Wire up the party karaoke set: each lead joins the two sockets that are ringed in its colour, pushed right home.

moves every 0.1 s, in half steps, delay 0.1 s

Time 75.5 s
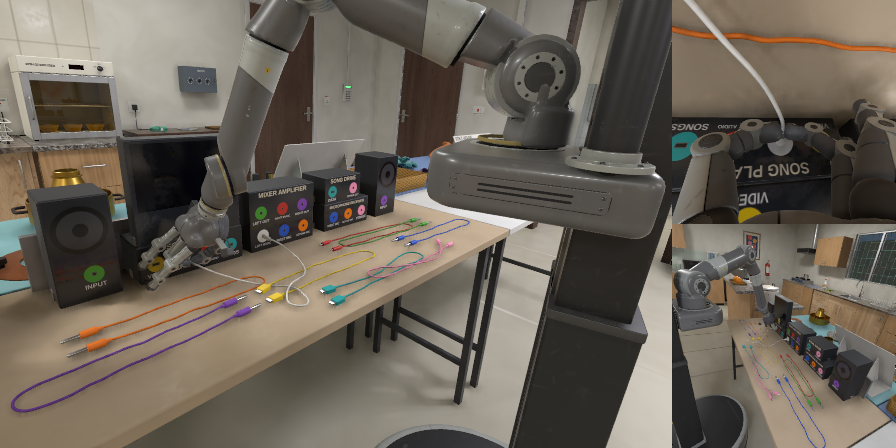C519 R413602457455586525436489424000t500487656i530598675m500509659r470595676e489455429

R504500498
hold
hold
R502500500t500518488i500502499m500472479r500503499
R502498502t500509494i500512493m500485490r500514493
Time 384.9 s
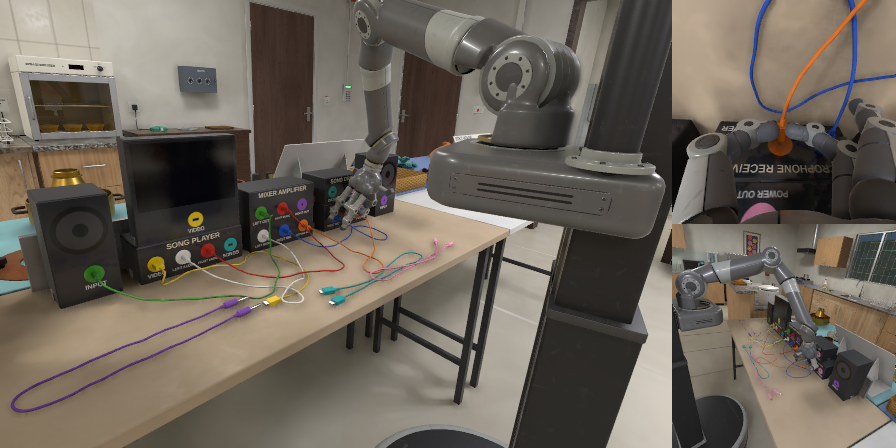C519 R521600558477596515433495426006t500482659i530593677m500511661r470593677e523459484

Rt500520487i500501500m500470478r500501500
Rt500516490m500475483
R498500502t500506497m500491495
R500500500t500499500i500499500m500501500r500499500
R500498500500500498500t500498500m500502500
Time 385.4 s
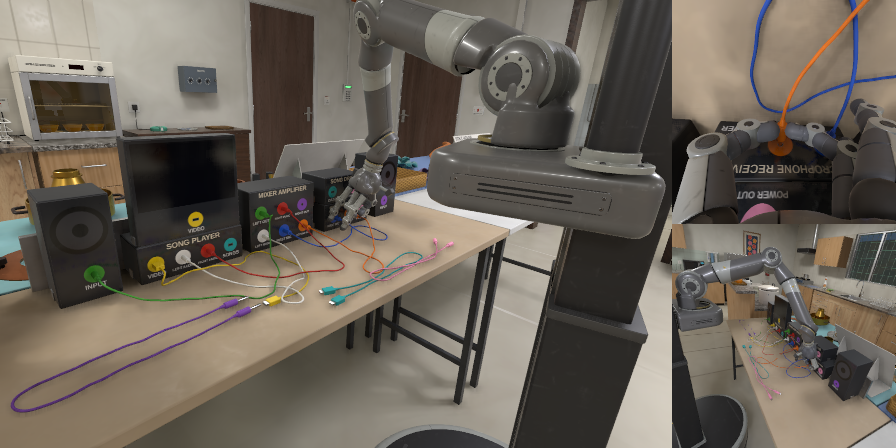C519 R520600558477596515433495426006t500482659i530595676m500511661r470595676e523460485

R502500500500500500500t500496500m500503500
R506502492507498512500t500495500m500504500
R509506485513498523500i500514493m500506499r500514493
R511508487516498529500t500499499i500520489r500522488
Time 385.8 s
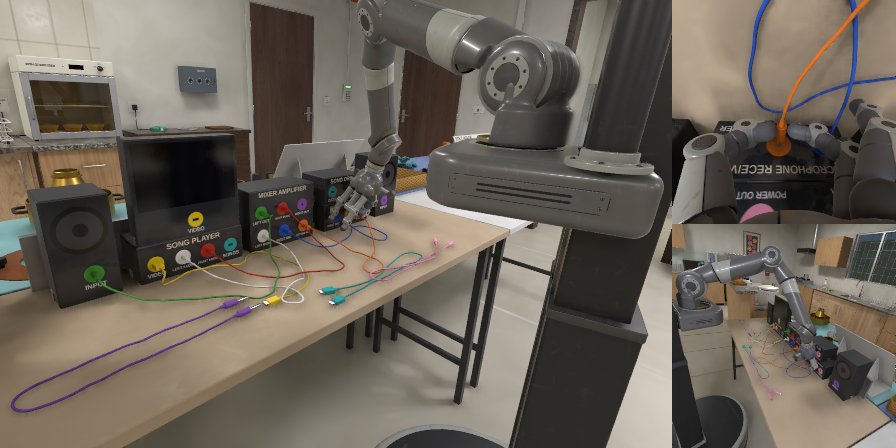C519 R521600557471594518434494425014t500478659i530594676m500515661r470594676e525458485

R508508494516496529500t500501499i500517490
R504506498509498518500i500514490m500501500r500514491
Ri500511492r500511492
Rr500508493
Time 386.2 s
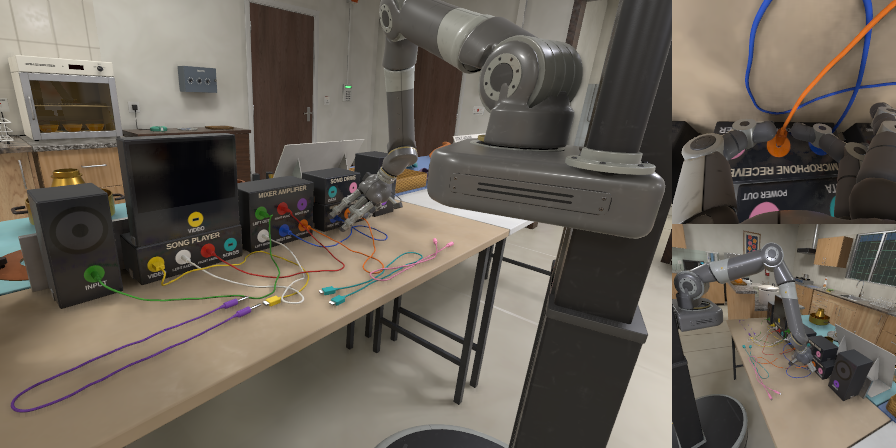C519 R522602556457587525436490424018t500478658i530616663m500519660r470618663e538456492

Rt500504500i500507495m500496500r500505496
Rt500505500m500495500
Rm500495500
Rt500504500m500495500
